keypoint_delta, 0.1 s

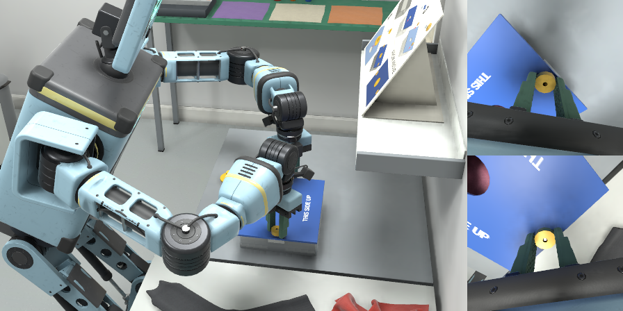R 81 951 1167, 0 100 0, 70 0 -72, 27. L 126 946 1395, 0 100 -1, 91 0 42, 27. Base. Camera 1041, -1 53 85, 100 2 0

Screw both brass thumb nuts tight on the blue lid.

R500500500504500495496500504 L501500500498500484499500516 B500500500
